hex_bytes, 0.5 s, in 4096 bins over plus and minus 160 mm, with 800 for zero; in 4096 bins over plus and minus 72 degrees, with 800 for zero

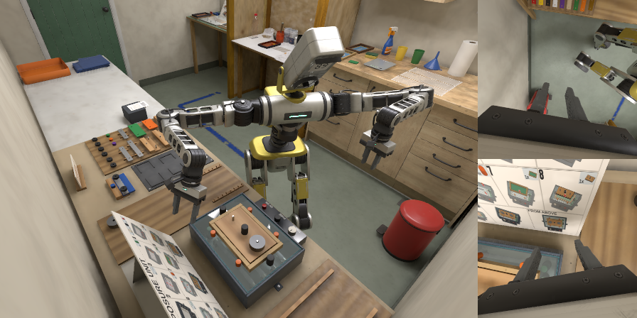R -177 739 593, -21 91 -36, -86 0 51, 66. L 517 686 812, -1 100 0, -53 0 85, 32. Base. Camera 888, 1 64 77, 100 -1 0

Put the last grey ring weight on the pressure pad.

914D9C94A7D07D786F656800800800800800800B45800800800
